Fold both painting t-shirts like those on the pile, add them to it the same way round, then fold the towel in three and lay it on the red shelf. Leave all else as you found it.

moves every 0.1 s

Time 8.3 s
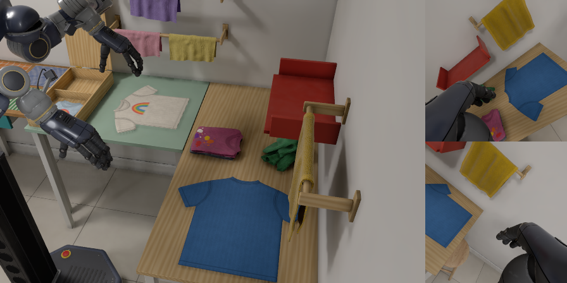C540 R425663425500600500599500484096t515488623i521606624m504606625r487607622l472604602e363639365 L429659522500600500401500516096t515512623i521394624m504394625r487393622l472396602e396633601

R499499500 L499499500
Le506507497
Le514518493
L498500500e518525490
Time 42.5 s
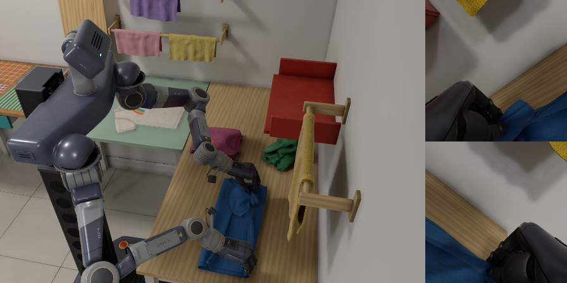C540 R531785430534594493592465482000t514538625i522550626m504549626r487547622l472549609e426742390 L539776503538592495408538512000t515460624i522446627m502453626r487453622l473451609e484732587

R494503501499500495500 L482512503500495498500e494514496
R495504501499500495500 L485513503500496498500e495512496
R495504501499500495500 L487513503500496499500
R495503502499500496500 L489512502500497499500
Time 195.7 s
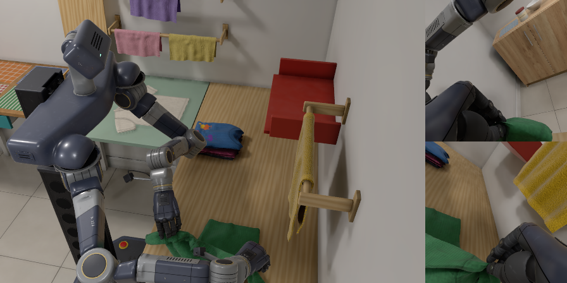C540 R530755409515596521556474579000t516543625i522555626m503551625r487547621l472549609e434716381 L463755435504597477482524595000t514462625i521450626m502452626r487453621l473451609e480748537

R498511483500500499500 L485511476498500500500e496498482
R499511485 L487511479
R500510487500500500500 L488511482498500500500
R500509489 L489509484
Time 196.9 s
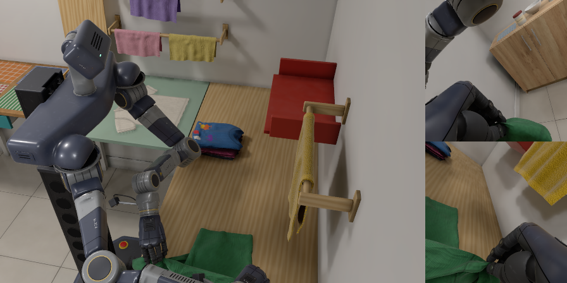C540 R530763398517596522555472579000t516543625i522555626m503551625r487547621l472549609e436720383 L455763419505596473482527595000t514462625i521450626m502452626r487453621l473451609e476748526

hold
hold
hold
R499497501e502495500 L499497501
R499493501e502491500 L499494501e501492499
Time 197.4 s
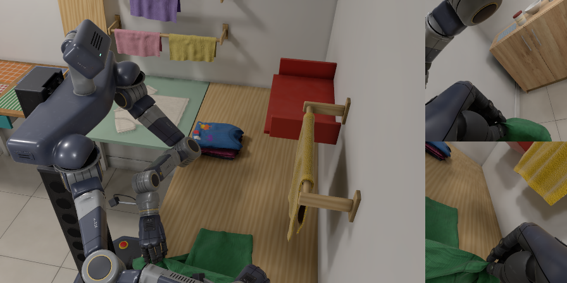C540 R530763397517596522555473579000t516543625i522555626m503551625r487547621l472549609e436719382 L455762419505596473482527595000t514462625i521450626m502452626r487453621l473451609e476748526

R499489501e502489501 L499490501e501488499
R499485502e502486501 L499485502e501485500
R499481502e502482501 L499480502e500481499
R499476501e502479501 L499477501e500478499
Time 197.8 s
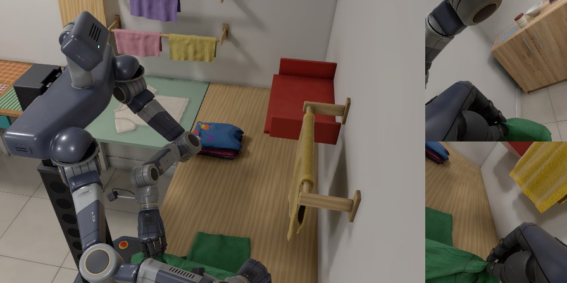C540 R530755397517596522555472579000t516543625i522555626m503551625r487547621l472549609e436713382 L455755419505596473482527595000t514462625i521450626m502452626r487453621l473451609e476741526

R499473501e502477501 L499474501e501476498
R499473501e502477500 L499474501e501476498
R499475501e502478500 L499476501e501478498
R499479501e502481501 L499480501e500480499
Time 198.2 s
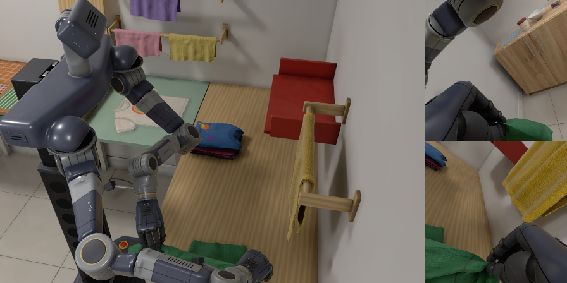C540 R530744397517596522555472579000t516543625i522555626m503551625r487547621l472549609e436702382 L455744419505596473482527595000t514462625i521450626m502452626r487453621l473451609e476731526

R499480502e502481501 L499480502e500480500
R499479502e502480501 L499479502e500479500
R499478501e502479501 L499478501e500479499
R499479501e502480501 L499480501e500480499
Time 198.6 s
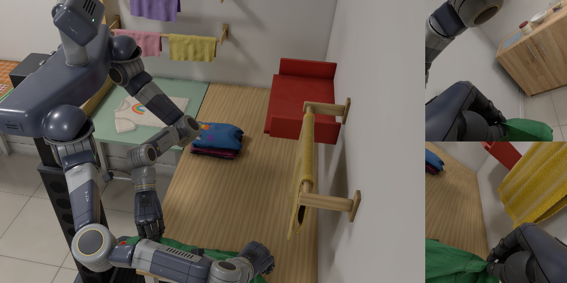C540 R530735397517596522555472579000t516543625i522555626m503551625r487547621l472549609e436694382 L454735419505596473482527595000t514462625i521450626m502452626r487453621l473451609e476722526

R499481501e502481501 L499481501e500481500
R499481501e502481501 L499481501e500481500
R499481502e502481501 L499481501e500480500
R499479502e502480501 L499480502e500479500
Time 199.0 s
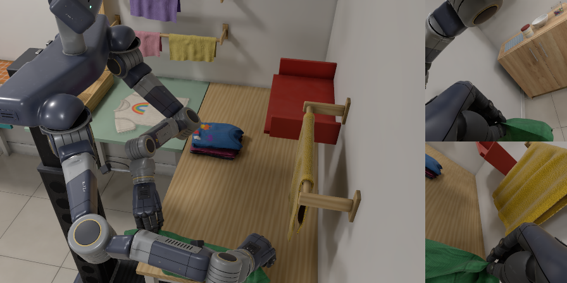C540 R530727397517596522555472579000t516543625i522555626m503551625r487547621l472549609e436685382 L455727419505596473482527595000t514462625i521450626m502452626r487453621l473451609e476714526

R498477502e502479501 L499478502e500479500
R498477501e502479501 L499478502e500479499
R499478501e503480501 L499479501e500479499
R499479501e503480501 L499479501e500479499
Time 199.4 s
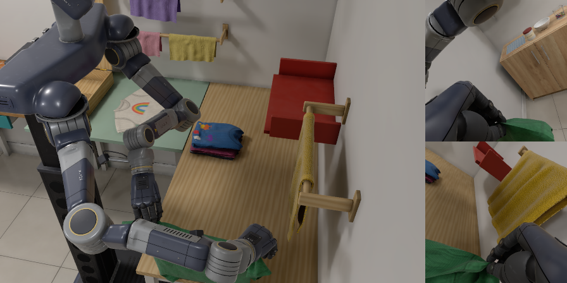C540 R530717397517596522555472579000t516543625i522555626m503551625r487547621l472549609e436676382 L455718419505596473482527595000t514462625i521450626m502452626r487453621l473451609e476704526

R499480502e503480501 L499479501e500479499
R499479502e502479501 L499479502e500479499
R499478502e502479501 L499479502e500479499
R498479501e502480501 L499480502e500479499
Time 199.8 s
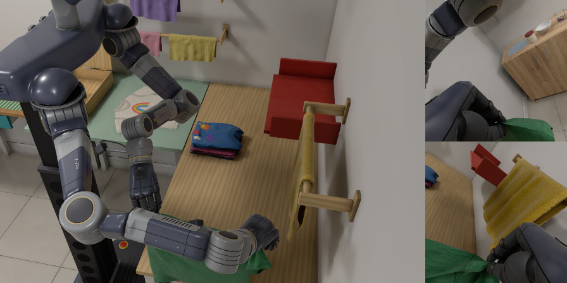C540 R530708397517596522555472579000t516543625i522555626m503551625r487547621l472549609e436666382 L455708419505596473482527595000t514462625i521450626m502452626r487453621l473451609e476695526

R498479501e503480501 L499480501e500479499
R499479502e503480501 L499479501e500479499
R499481502e503481501 L498481501e500480500
R499484502e503482502 L499485502e499482501
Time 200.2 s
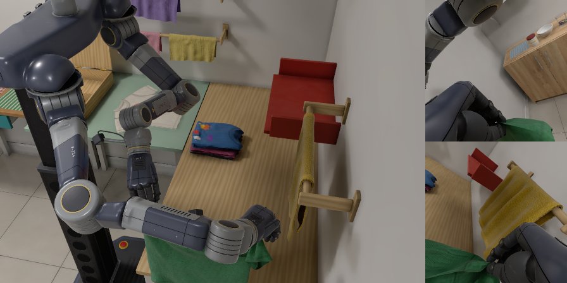C540 R530700397517596522555472579000t516543625i522555626m503551625r487547621l472549609e435658382 L454700419505596473482527595000t514462625i521450626m502452626r487453621l473451609e476686526

R499489501e503487502 L499490502e499487501
R499494502e503494502 L499494502e500493500
hold
hold
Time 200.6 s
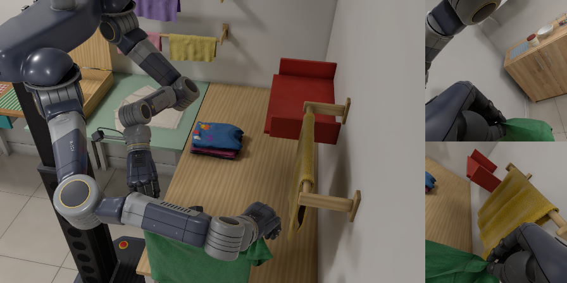C540 R530699397517596522555472579000t516543625i522555626m503551625r487547621l472549609e436654382 L455699419505596473482527595000t514462625i521450626m502452626r487453621l473451609e476683527

hold
R498498501500500500500
hold
hold
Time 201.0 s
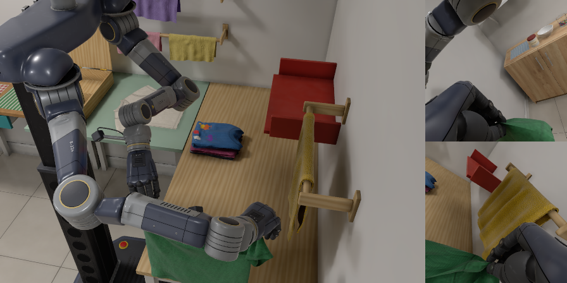C540 R530698397516596522555472579000t516543625i522555626m503551625r487547621l472549609e436654382 L455698419505596473482527595000t514462625i521450626m502452626r487453621l473451609e476683527

R499498502
L499499501
hold
hold
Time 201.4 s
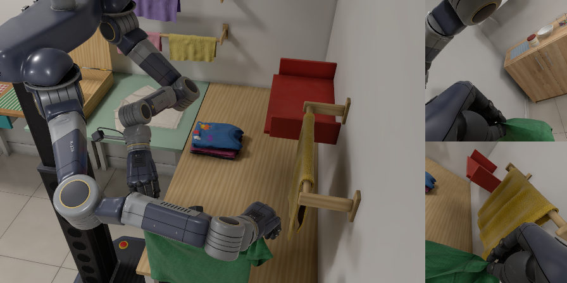C540 R530698397516596522555472579000t516543625i522555626m503551625r487547621l472549609e436654382 L455698419505596473482527595000t514462625i521450626m502452626r487453621l473451609e476683526

hold
hold
hold
hold
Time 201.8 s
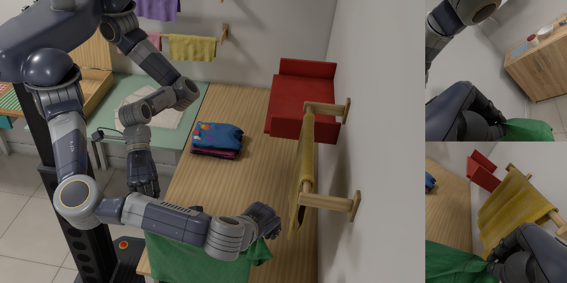C540 R530698397516596522555472579000t516543625i522555626m503551625r487547621l472549609e436654382 L455698419505596473482527595000t514462625i521450626m502452626r487453621l473451609e476683526

hold
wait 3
R499501501 L499502502
R499506502e503507501 L499506502e500507499
R499511502e502512501 L499511501e501512498
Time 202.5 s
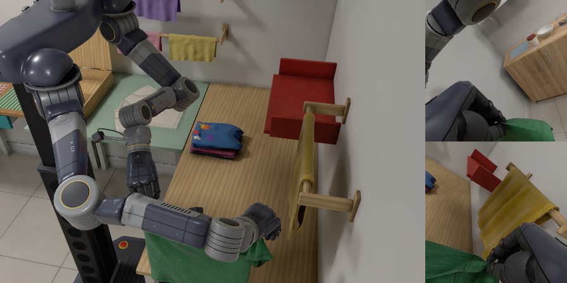C540 R530700397516596522555472579000t516543625i522555626m503551625r487547621l472549609e436656383 L455700419505596473482527595000t514462625i521450626m502452626r487453621l473451609e476684527

R499514501e502516500 L499514501e501515498
R499517501e502519501 L499518501e500518499
R498522502e502522501 L499522502e499521500
R498525502e502523502 L499526502e498523501
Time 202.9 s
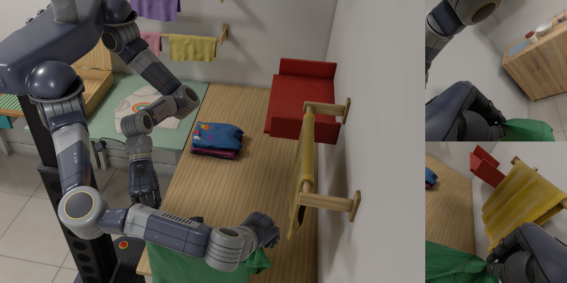C540 R530709397516596522555472579000t516543625i522555626m503551625r487547621l472549609e436664383 L455708419505596473482527595000t514462625i521450626m502452626r487453621l473451609e476693527

R499522502e503522502 L499523502e499521500
R499519502e503520501 L499519501e500519499
R499518501e502519501 L499518501e500519499
R499518501e502520501 L498519502e500519499
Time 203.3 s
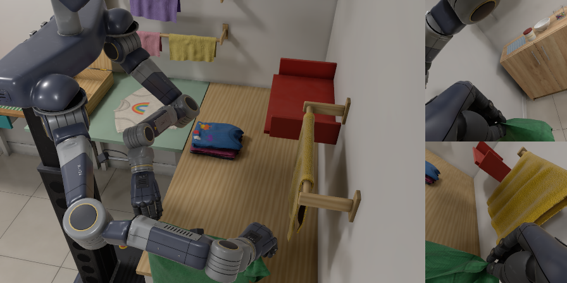C540 R530719397516596522555472579000t516543625i522555626m503551625r487547621l472549609e436674383 L455718419505596473482527595000t514462625i521450626m502452626r487453621l473451609e475702527

R499517501e502519501 L498518502e501519499
R498519502e502520501 L499519501e501519499
R499518502e502520501 L499518501e500519499
R499519501e502520501 L499519502e500519499
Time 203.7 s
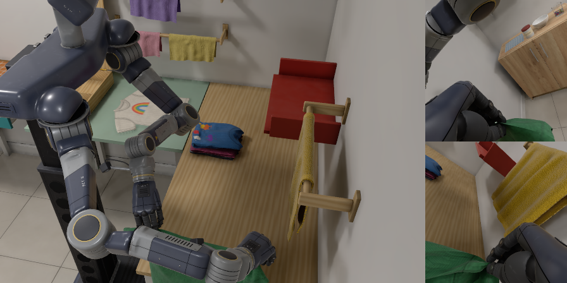C540 R530727397516596522555472579000t516543625i522555626m503551625r487547621l472549609e436683383 L455727419505596473482527595000t514462625i521450626m502452626r487453621l473451609e475711527

R499518501e502519501 L499519502e500519499
R499517501e502519501 L499518501e500519499
R499518502e502519501 L499519501e500519499
R499519502e502519501 L499519501e501519499
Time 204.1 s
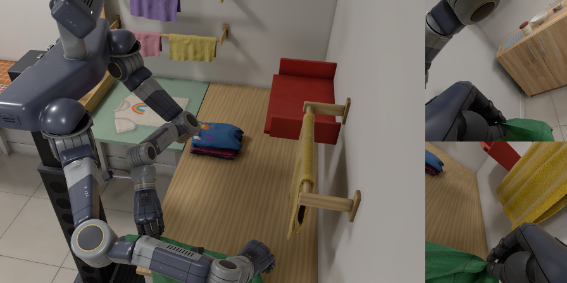C540 R530736397516596522555472579000t516543625i522555626m503551625r487547621l472549609e436691383 L454736419505596473482527595000t514462625i521450626m502452626r487453621l473451609e475720527

R499519501e502520501 L499519501e500519499
R499517501e502519501 L499518502e500519499
R498518502e502519501 L499518502e500519499
R498518502e502519501 L499518501e500519499
